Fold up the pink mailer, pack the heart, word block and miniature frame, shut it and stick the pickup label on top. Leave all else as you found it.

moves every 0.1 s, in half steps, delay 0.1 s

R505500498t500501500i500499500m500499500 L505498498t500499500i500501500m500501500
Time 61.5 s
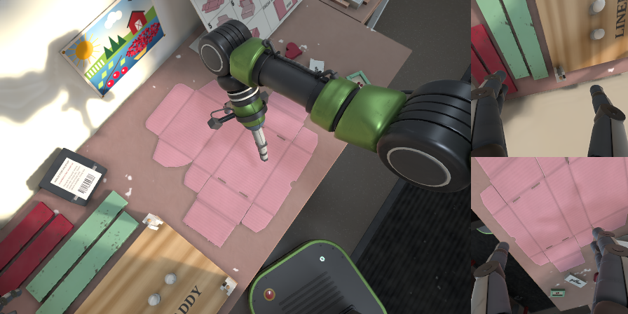C572 R505664318499600501448499585126t500425646i512574647m488574647e565585279 L393664211500600500553500415126t500575645i512426647m488426647e467591199

R508502506509492510500t500509500i500491500m500491500 L515498520504510502500t500491500i500509500m500509500
R513502519523478523500t500512500i500488500m500488500 L534498552507524503500t500488500i500512500m500512500
R519502532530464531500t500511500i500489500m500489500 L553496584511538505500t500489500i500511500m500511500
R522498540524450524500t500510499i500490499m500490499 L565494605513546506500t500489500i500511500m500511500
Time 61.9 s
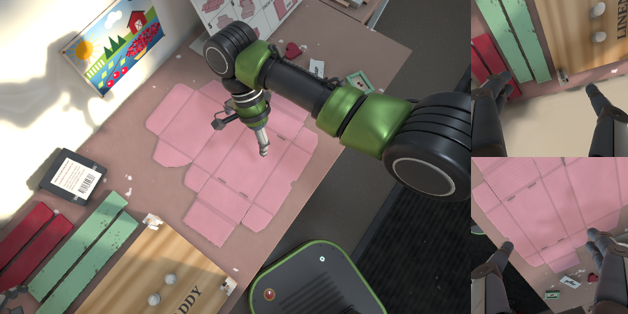C572 R506665320492599507443490581112t500435646i512564647m488564647e568588277 L395664216500600502546502411113t500566646i512436647m488436647e470592200

R523498547515444511500t500511500i500489500m500489500 L571494616514548504500t500489500i500511500m500511500
R520498550505440498500t500511500i500489500m500489500 L571498621516550503500t500489500i500511500m500511500
R518500554501440494500t500512500i500488500m500488500 L570500620516552503500t500489500i500511500m500511500
R519500552503440497500t500511500i500489500m500489500 L570500620517554505500t500489500i500511500m500511500
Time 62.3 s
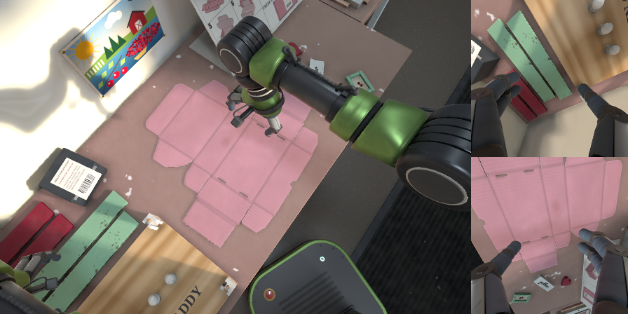C572 R509665328483598511422480559088t500447646i512552647m488552647e573591275 L406664235499599510521510403088t500553646i512448647m488448647e480597203

R522498549509442504500t500511500i500489500m500489500 L574498620517554505500t500489500i500511500m500511500
R525496548513442510500t500511500i500488500m500488500 L577494619519554506500t500489500i500511500m500511500
R525496548514442513500t500512500i500488500m500488500 L578494617519554506500t500489500i500511500m500511500
R525496548514440513500t500512500i500488500m500488500 L576494616519554506500t500494499i500505499m500505499
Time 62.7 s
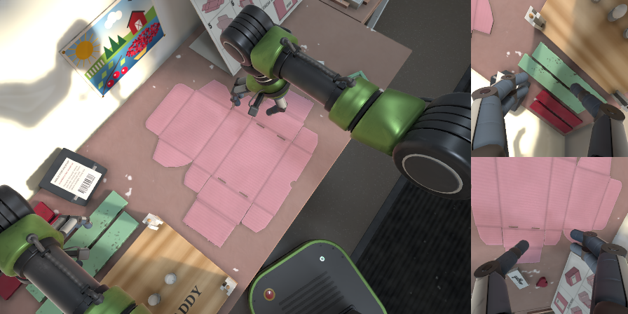C572 R511664336478597509408476530062t500460646i512538647m488538647e572590278 L417663255501598520490520402063t500540646i512461647m488461647e488600206

R522498549514440513500t500512500i500488500m500488500 L575496618518554508500t500498500i500501500m500501500
R521498551514442513500t500513500i500488500m500488500 L575496618518554508500t500494499i500504499m500504499
R522498549515442511500t500513500i500487500m500487500 L575496618520554509500t500484496i500512498m500512498
R524496550517442512500t500503499i500498499m500498499 L576494616521554507500t500498500i500501500m500501500
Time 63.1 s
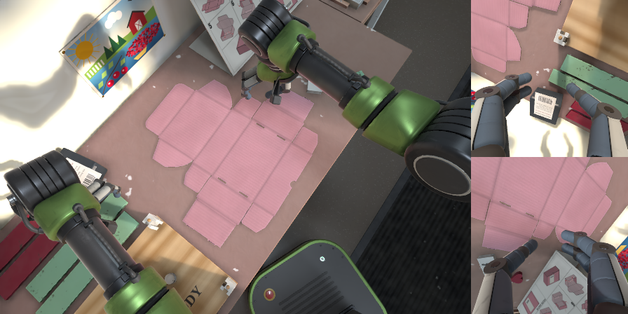C572 R514664345468595506405468496033t500475646i512525647m488525647e577592278 L428663274504596529461528412051t500534645i512466646m488466646e494601209

R525494548517440512500t500511496i500491497m500491497 L576494616521554507500t500503501i500499501m500499501
R525494548516440514500t500504500i500495500m500495500 L576492614518554508500
R525496548515440511500t500511497i500491498m500491498 L576492614518554508500
R524494550515442511500t500517493i500487496m500487496 L578492617520554509500
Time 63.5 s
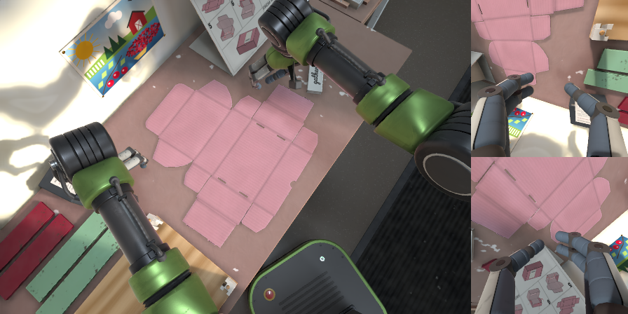C572 R517663353460592502415464462016t500484644i512517646m488517646e581594278 L440662294510593537435534432049t500533646i512467647m488467647e498601213

R523496543513450510500t500499500i500500501m500500501 L569494602518548508500
R516498529510466507500t500504499i500496499m500496499 L549496567513532506500
R511498514t500490505i500506503m500506503
hold
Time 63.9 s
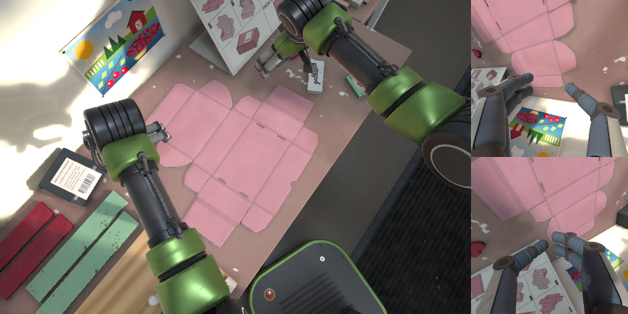C572 R519663359456590497429463440004t500490642i512511645m488511645e585595280 L450661309516590541420536453049t500534646i512467647m488467647e500599218

hold
hold
L503500499
B499495504
